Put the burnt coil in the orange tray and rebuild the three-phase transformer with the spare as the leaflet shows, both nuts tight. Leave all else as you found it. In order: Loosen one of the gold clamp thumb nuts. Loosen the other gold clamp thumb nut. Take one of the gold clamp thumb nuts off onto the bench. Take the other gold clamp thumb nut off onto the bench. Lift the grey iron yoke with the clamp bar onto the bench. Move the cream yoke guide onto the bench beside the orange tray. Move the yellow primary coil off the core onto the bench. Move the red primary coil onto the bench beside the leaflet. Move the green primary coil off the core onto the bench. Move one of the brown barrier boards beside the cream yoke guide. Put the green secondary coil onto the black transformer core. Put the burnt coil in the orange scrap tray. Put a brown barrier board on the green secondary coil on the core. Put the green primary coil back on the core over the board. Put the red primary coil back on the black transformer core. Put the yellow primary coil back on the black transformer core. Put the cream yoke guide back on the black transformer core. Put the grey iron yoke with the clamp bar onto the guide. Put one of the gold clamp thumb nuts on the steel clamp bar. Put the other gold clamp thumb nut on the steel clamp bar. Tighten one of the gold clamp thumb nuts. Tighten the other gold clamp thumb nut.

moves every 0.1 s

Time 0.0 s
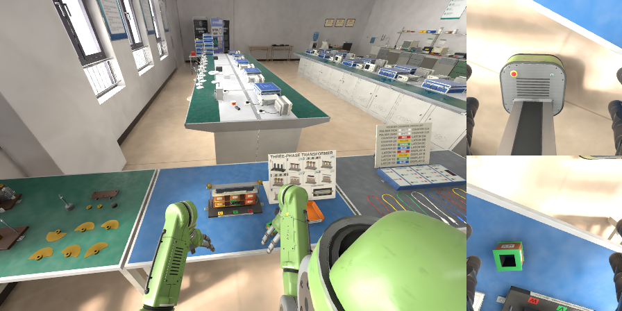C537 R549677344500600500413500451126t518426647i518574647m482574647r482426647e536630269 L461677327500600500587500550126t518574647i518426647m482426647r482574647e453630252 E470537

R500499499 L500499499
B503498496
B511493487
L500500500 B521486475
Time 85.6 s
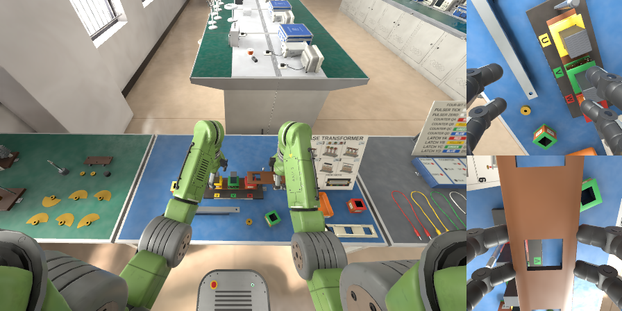C552 R547656339499600501498501400052t518466638i518534634m482534634r482466633e547616266 L483659344500600501546499589075t518545646i518455646m482455646r482545647e459616274 E500552

R550500479 L545504470499515500500
R550500478 L545508472500515500500
R550500478e509505488 L544513474500515499500
R550500478e505507496 L543517476499514499500e510497492
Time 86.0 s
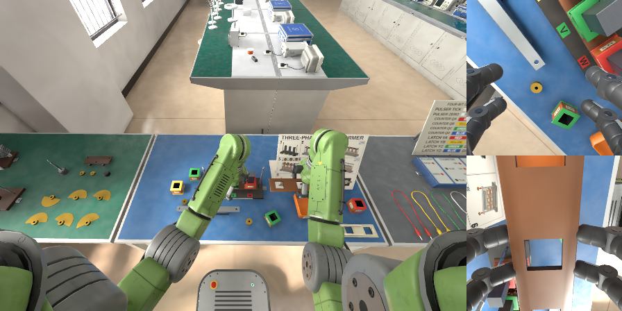C552 R568655330499600501498501400052t518466638i518534634m482534634r482466633e551615258 L503663333500600501565500576075t518545646i518455646m482455646r482545647e463617268 E500552

R550500479e508502494 L543520478499514499500
R550499479e508497494 L543522480500513499500
R549501478e509500497 L542527482500513499500e507509499
R549500479e505499500 L542527484500512499500e517508502
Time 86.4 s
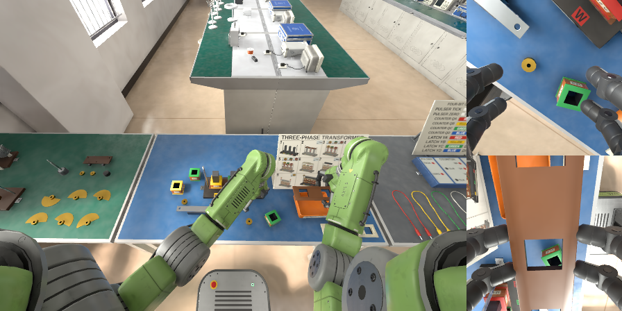C552 R590656321499600501498501400052t518466638i518534634m482534634r482466633e555616256 L521673324500600500579500562075t518545646i518455646m482455646r482545647e469618267 E500552

R548503479 L541528485500512499500
R547511479 L540530487501512499500
R544520481 L538530489501511499500
R539529483 L532526491500509498500
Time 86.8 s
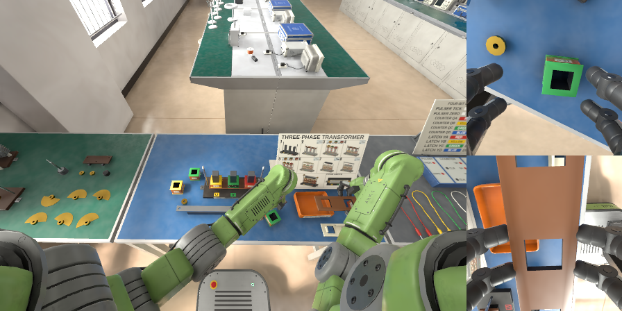C552 R610662313499600500498500400052t518466638i518534634m482534634r482466633e560617256 L538686319499600500588501547075t518545646i518455646m482455646r482545647e479621269 E500552

R534535484 L524521493500507498500
R530540486 L515514495501504499500
R527542487 L509509497501502499500
R524544488 L505505498500502499500
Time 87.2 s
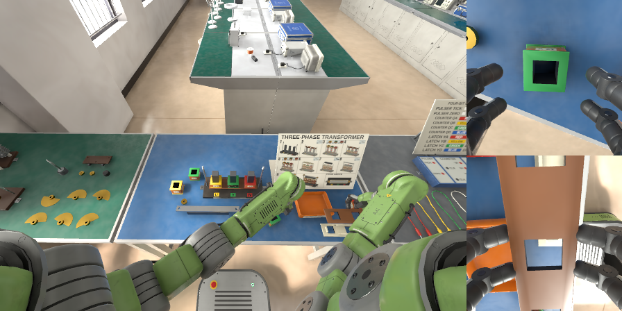C552 R623680307499600500498500400052t518466638i518534634m482534634r482466633e564624257 L545692317499600500591501542075t518545646i518455646m482455646r482545647e484621270 E500552

R521546489 L502503499
R518548491
R515547493 L500500499
R511541494
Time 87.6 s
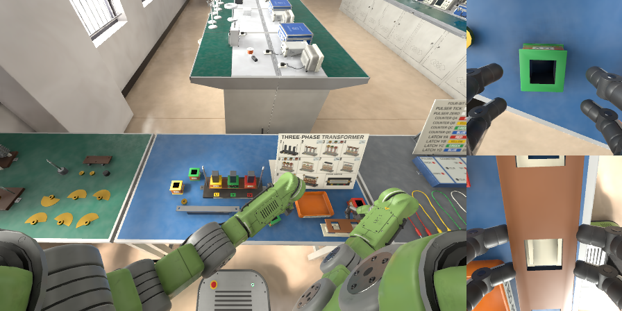C552 R631700304499600499498499400052t518466638i518534634m482534634r482466633e569630258 L546693317500600500591500541075t518545646i518455646m482455646r482545647e484621270 E500552

R506533496
R502522498
R500513499
R499508499
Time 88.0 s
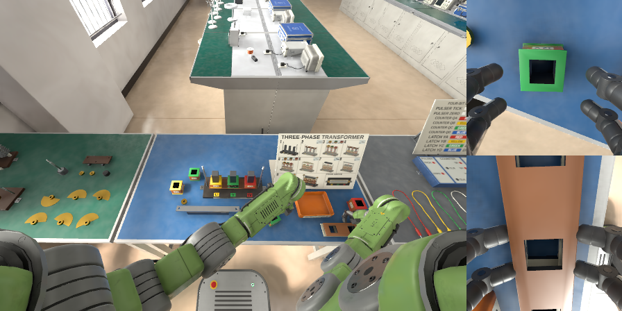C552 R632710303499600500498500400052t518466638i518534634m482534634r482466633e570633259 L546693317500600500591500541075t518545646i518455646m482455646r482545647e484622270 E500552

R499505499
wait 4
Ri500492498r500509498
hold
hold
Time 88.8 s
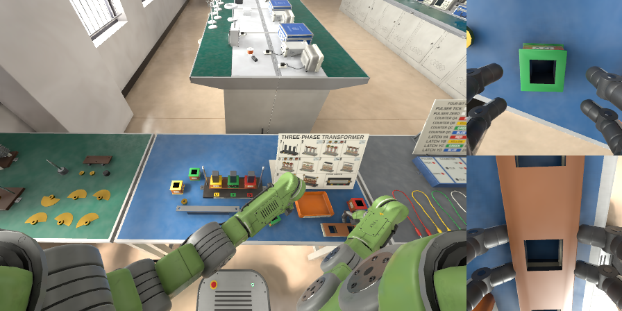C552 R632710303500600500498500400051t518466637i518533634m482534634r482466633e571633259 L546693317500600500591500541075t518545646i518455646m482455646r482545647e485621270 E500552

Rt500503499i500496499m500496499r500504499 L498511499t500494500i500506500m500505500r500495500
R498498499t500501500i500500501m500500501r500501500 L498523499
R499496499t500499502i500501502m500501502r500499502 L498526499m500505500r500495500
R499494499t500498502i500501503m500501503r500499503 L499521500t500495500i500505500m500505500r500495500
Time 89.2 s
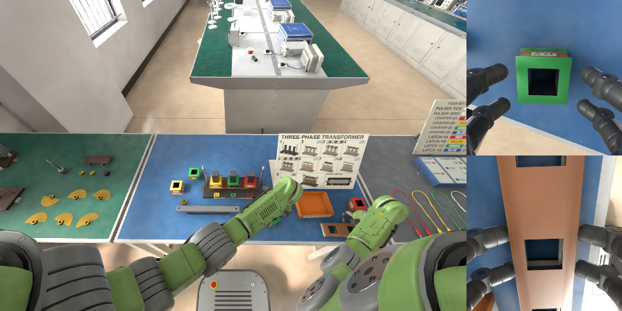C552 R632710303500600500498500400054t518465638i518535635m482535635r482465634e570633259 L545700317500600500591501541064t518540646i518460646m482459646r482541647e485623271 E500552

R499493499t500497504i500502504m500502504r500498504 L498515499t500495500i500505500m500505500r500495500
R499490499i500502504m500502504r500498504 L499508499t500495500i500505500m500505500r500495500
R496482500t500496505i500505507m500505507r500494508 L499503499t500496500i500505500m500505500r500495500
R493473501t500497503i500505506 L499500499t500496500i500505500m500505500r500495500
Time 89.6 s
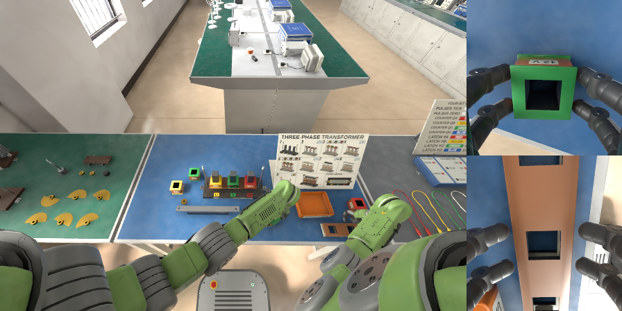C552 R631705303500600500498500400061t518461643i518538640m482539640r482461640e569632258 L545705317500600500591500541053t518534646i518465646m482464646r482536647e485625271 E500552

R488462504m500503504 Lt500496500i500505500m500505500r500495500
R484455506t500499499i500500501m500501500r500500501 Lt500496500i500505500m500505500r500495500
R480452508t500496502i500503503m500504503r500497503 Lt500501500i500499500m500499500r500495500
R477452508t500495503 L499497499t500497499i500504499m500505499r500495499
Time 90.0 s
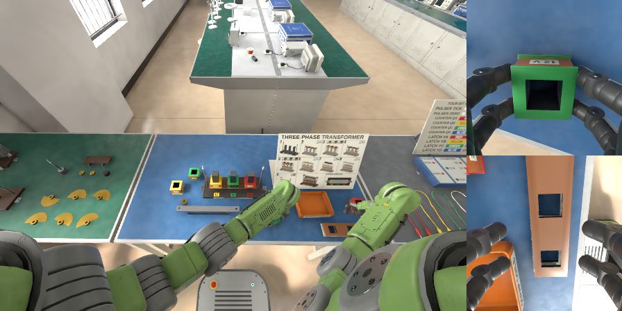C552 R625687306501600501498501400068t518458644i518542645m482542644r482457644e565628257 L545705317500600500591500541049t518532647i518467646m482467647r482532647e486625271 E500552

R474454509t500496502i500503502 L499487499t500488497i500517496m500517496r500484496
R472456510 L498475499t500480495i500528492m500528492r500473491
R470457511 L493462501500498499500t500479494i500531490m500531490r500470489
R467459512 L487453501500495500500
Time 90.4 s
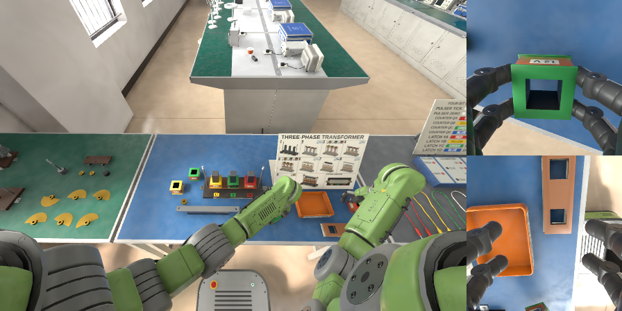C552 R614668310501600501498501400075t518455646i518545647m482546647r482455647e561622256 L544696317501600500591500542045t518530646i518469646m482469646r482530646e483623270 E500552

R463463514 L481451502500493500500
R459469516 L476453504500492500500
R455479517 L471457505500489501500
R452488518 L467461506499487501500
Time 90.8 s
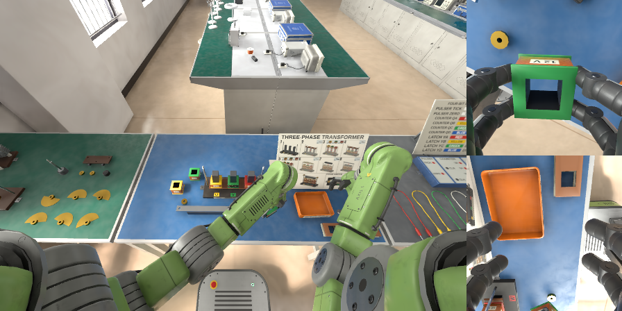C552 R597655318501600500498500400075t518454646i518545647m482545647r482455647e557616256 L535676319501600501584499553045t518530646i518469646m482469646r482530646e476619267 E500552

R451494519 L462468507499486501500
R450497519 L457476508499484501500e480490494
R450500519 L454487508500483501500
R450500519 L452495508500482501500
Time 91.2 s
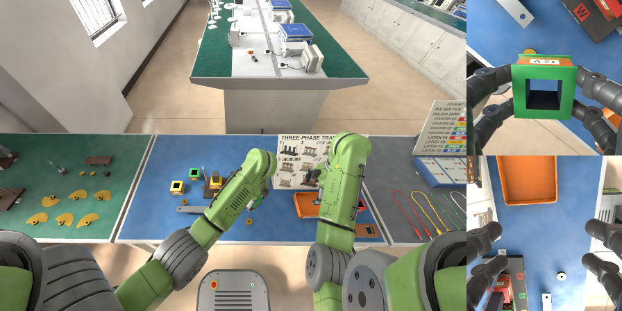C552 R579654325501600500498500400075t518454646i518545647m482545647r482455647e553616257 L520666322501600501572499569045t518530646i518469646m482469646r482530646e467617264 E500552

R450500519 L452499508499482501500
R450499519 L452499509499482501500
R450499519e491499515 L452500509500482501500
R451499519e490497517 L452500509500482501500
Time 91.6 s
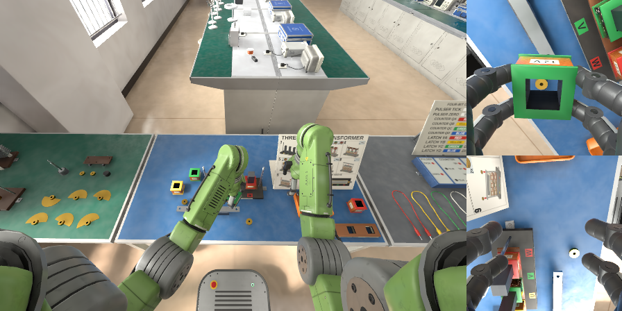C552 R555655336501600499498499400075t518454646i518545647m482545647r482455647e549617263 L497666327501600500548499588045t518530646i518469646m482469646r482530646e459619260 E500552

R451499519e489496518 L452500508500482501500
R451499518e487493518 L452500508500482501500e494501498
R451499518e485494520 L453499508500482501500e490501498
R451499519e484497523 L454500507500483500500e491500499
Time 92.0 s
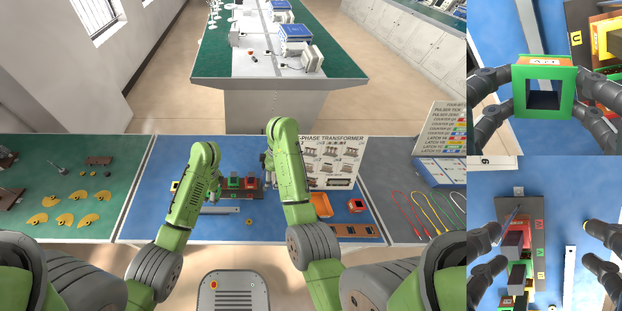C552 R534655344501600499498499400075t518454646i518545647m482545647r482455647e544615271 L477667331501600500523500597045t518530646i518469646m482469646r482530646e454620258 E500552

R451501520e482498523 L458500507500485501500
R451503519e480500524 L465499506500487501500e497499503
R454511518 L476499504500491501500
R459519516 L485499501500494501500
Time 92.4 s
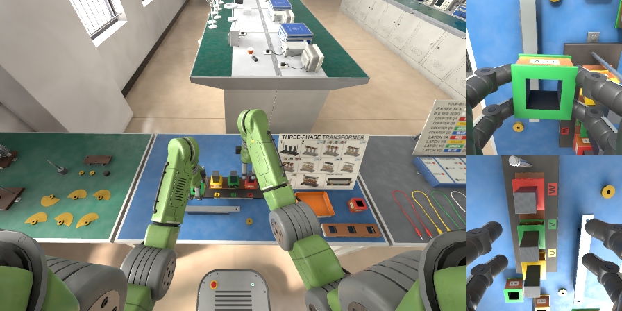C552 R513656353501600499498499400075t518454646i518545647m482545647r482455647e535613282 L462666334501600500504500600045t518530646i518469646m482469646r482530646e452618258 E500552

R468522513 L493498500
R477520509 L498499499
R486515505
R492510502
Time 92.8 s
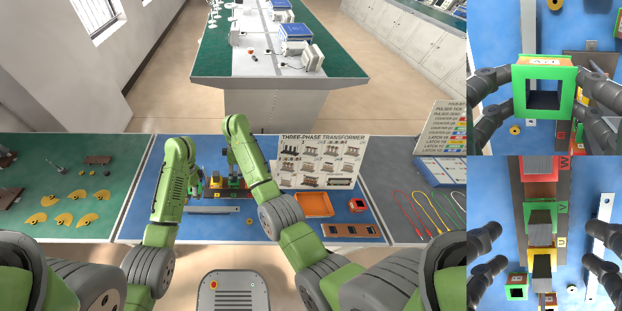C552 R502665357501600499498499400075t518454646i518545647m482545647r482455647e530616287 L460666334500600500502500600045t518530646i518469646m482469646r482530646e452618258 E500552

R497506501
R499504500
R500502500
hold
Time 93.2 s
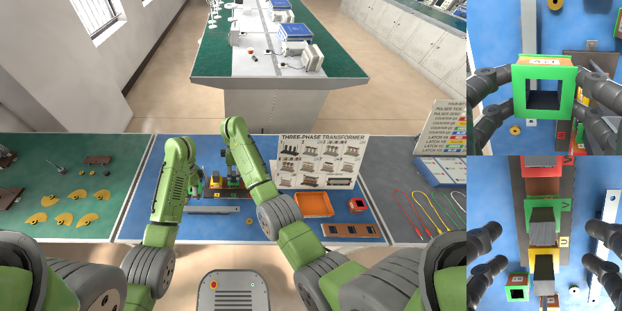C552 R501667358500600500498500400075t518454646i518545647m482545647r482455647e529617288 L460666334500600500502500600045t518530646i518469646m482469646r482530646e451618259 E500552

hold
hold
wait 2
L502498499
hold
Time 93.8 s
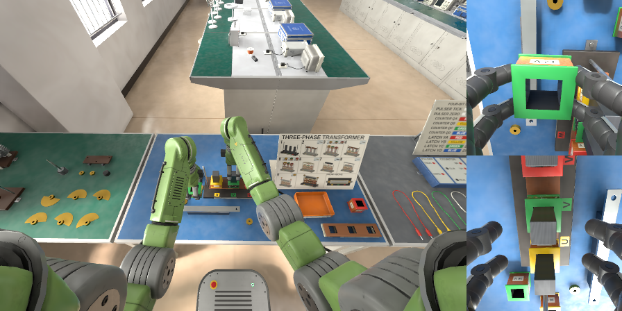C552 R501667358500600500498500400075t518454646i518545647m482545647r482455647e529617287 L460665334500600500502500600045t518530646i518469646m482469646r482530646e451618259 E500552

hold
L501499498
hold
R500501499
R500510499
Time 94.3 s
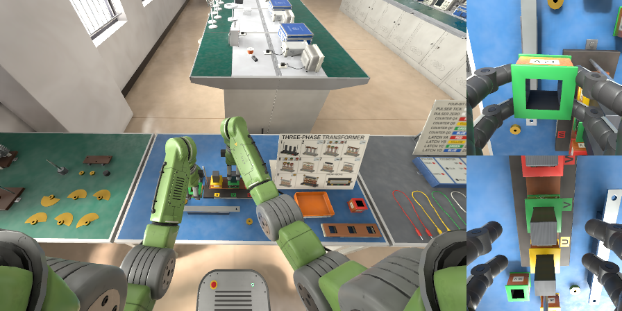C552 R501668358500600500498500400075t518454646i518545647m482545647r482455647e529617288 L460666334500600500502500600045t518530646i518469646m482469646r482530646e451618258 E500552

R500521498
R501534499
R501542499t500503498i500497498m500497498r500503498
R501541499t500505495i500495495m500495495r500505495
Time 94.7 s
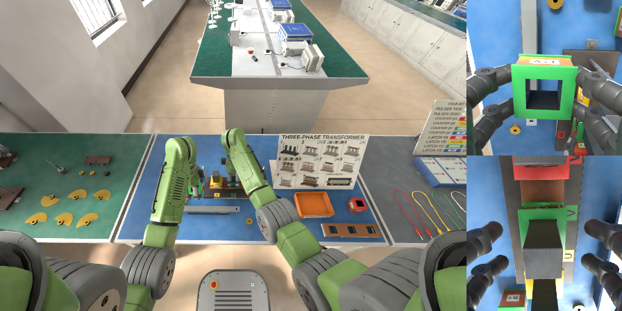C552 R501684358500600499498499400071t518456645i518543646m482544646r482457646e530622287 L460666334500600500502500600045t518530646i518469646m482469646r482530646e451618258 E500552

R500535499t500506493i500494493m500494493r500506493
R500527499t500505493i500495493m500495493r500505493
R501518498t500504494i500496493m500496493r500504493
R501511498t500503496i500496493m500496493r500504493
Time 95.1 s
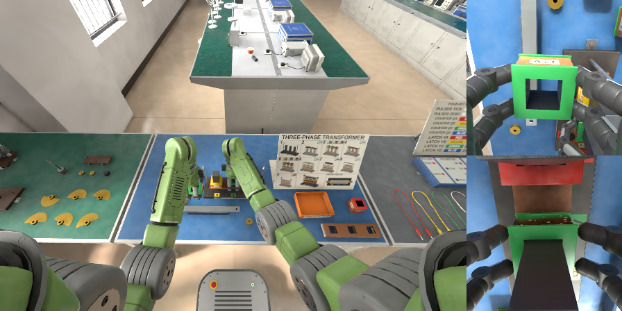C552 R501694358500600500498500400057t518463637i518536637m482536637r482464637e530625287 L460666334500600500502500600045t518530646i518469646m482469646r482530646e452618258 E500552

R501507499t500503497i500496493m500496493r500504493
R501503499i500495495m500495495r500504495
Rt500502497i500495497m500495497r500505497
Rt500503496i500495499m500495499r500500501
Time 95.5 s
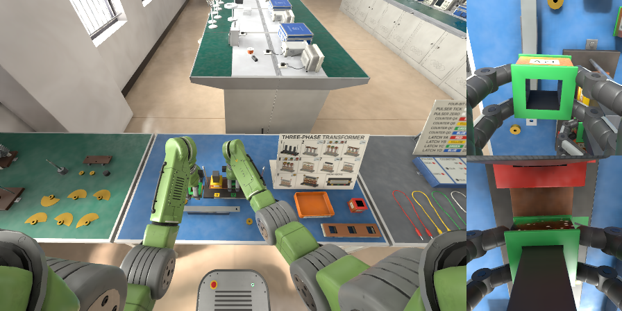C552 R501696358500600500498500400049t518466633i518531631m482532631r482467631e530626287 L460666334500600500502500600045t518530646i518469646m482469646r482530646e451618258 E500552

Rt500503496i500501500m500501500
Rt500502500i500499499m500500499r500502499
R500497499t500505502i500491497m500493498r500511496
R500486499t500510500i500482493m500484494r500518492
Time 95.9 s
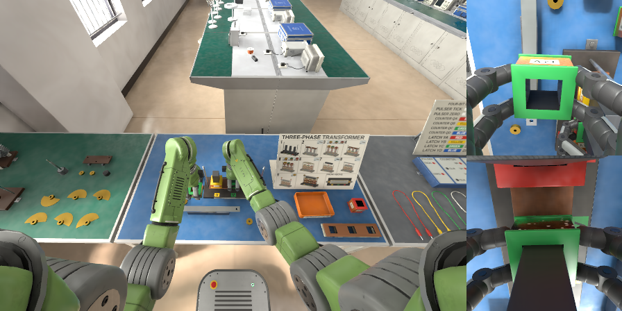C552 R501695358500600500498500400047t518468633i518530631m482531631r482468631e530626287 L460666334500600500502500600045t518530646i518469646m482469646r482530646e451618258 E500552

R500472499t500513497i500478491m500479492r500521491
R500457499t500513496i500480491m500481492
R500447499m500482493
R500443499i500481492
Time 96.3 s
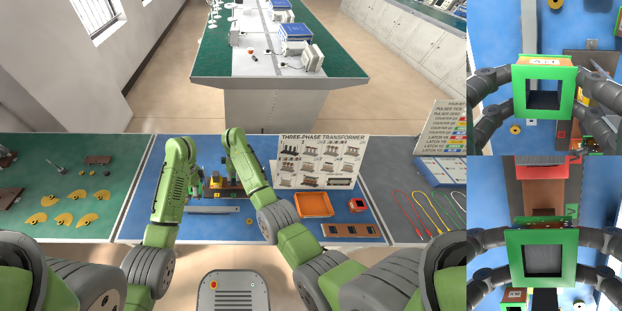C552 R501676358500600501498501400045t518468634i518529630m482529630r482468631e530622286 L460666334500600500502500600045t518530646i518469646m482469646r482530646e451618258 E500552

R502443498
R507445498499503500500
R514449496499506500500 L502497500
R526463493499511500500 L508491504
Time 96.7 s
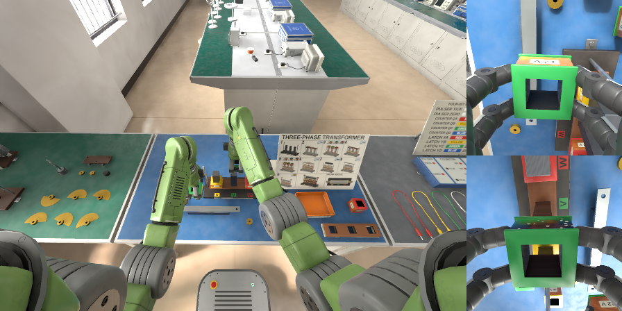C552 R505654357499600501492501400045t518468634i518529630m482529630r482468631e531613287 L461665334500600500502500600045t518530646i518469646m482469646r482530646e452618258 E500552

R537478491499516500500 L516484508
R542491489499518499500e518493487 L527480514e503496510
R543497489499519499500e510495493 L535480520500499500500e512488528
R543499489499519500500 L540487524
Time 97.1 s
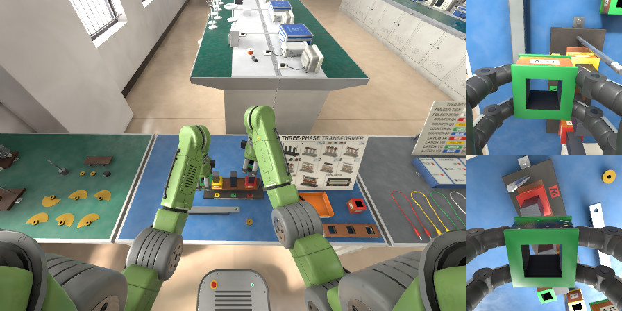C552 R522652353500600500465500406045t518468634i518529630m482529630r482468631e538613282 L473659342500600500501500600045t518530646i518469646m482469646r482530646e455616267 E500552

R543500490500519500500 L541495524t500479493r500471491
R543499489500519499500 L541498524
R542499488499519499500 L541498524
R542501488499519500500 L538500522
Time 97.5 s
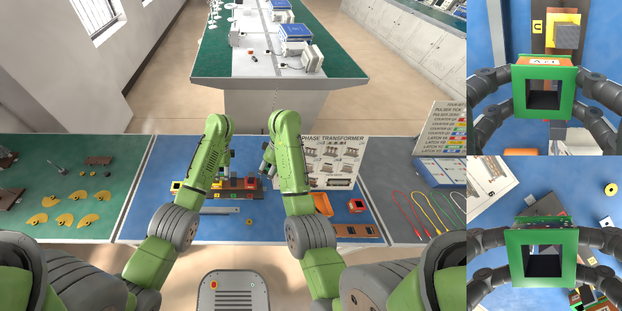C552 R540653348499600501440500420045t518468634i518529630m482529630r482468631e545615275 L491659352499600499501501600045t518530646i518469646m482469646r482530646e463613280 E500552

R542504489499519500500 L534503519
R542509489500519499500 L524510513
R541514489500519499500 L513516507
R541518489500519499500 L506515503
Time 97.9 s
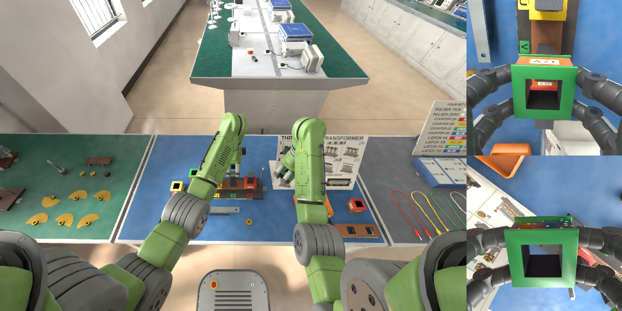C552 R556657344499600501422500437045t518468634i518529630m482529630r482468631e550619271 L499663357499600499501501600045t518530646i518469646m482469646r482530646e469613288 E500552

R540522488499518500500 L502510501
R540526488499518500500 L500506500
R540529489500518499500t500513495m500483495 L499503499
R539532490500518499500 L499501499
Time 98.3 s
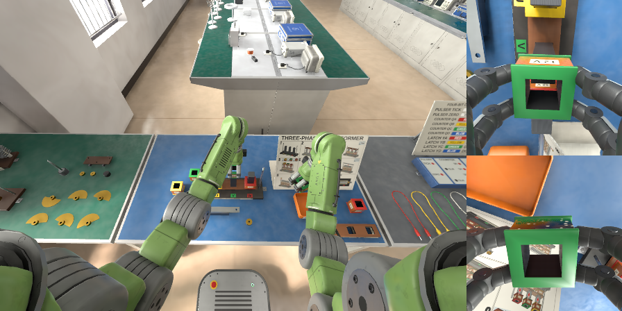C552 R576670339499600500407499464045t518468633i518529630m482529630r482468631e555627268 L501667358500600500501500600045t518530646i518469646m482469646r482530646e469614288 E500552

R538535490500518499500
R537536490501517499500
R535535490501516499500
R528530492501513499500
